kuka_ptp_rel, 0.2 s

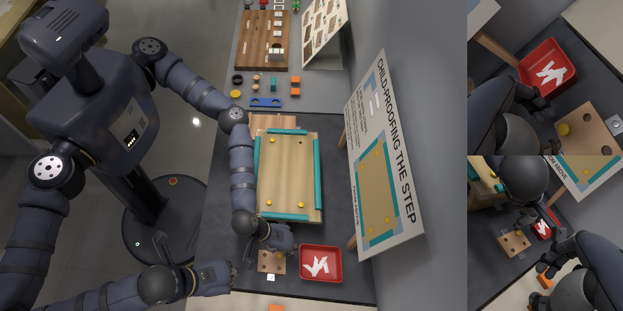R joints 79 73 -76 114 88 -57 0, 500 -269 222, 0 0 -100, 75 66 0, 24, tips 15 27 124, 23 66 125, 6 67 126, -10 41 66, -21 39 59. L joints 72 -9 -93 55 38 -77 89, 622 -106 61, 0 0 -100, -96 -27 0, 24, tips 15 -27 124, 24 -66 126, 6 -66 125, -10 -40 66, -22 -39 59. Torso joints 661. Base. Camera 646 -363 1035, -26 47 -85, 92 38 -7

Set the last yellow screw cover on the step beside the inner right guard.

R: GRIP(24.3)
L: PTP_REL {A1 -0.02, A2 -0.32, A3 -0.01, A4 -0.47, A5 0.11, A6 -0.13, A7 -0.20}
L: GRIP(24.3)
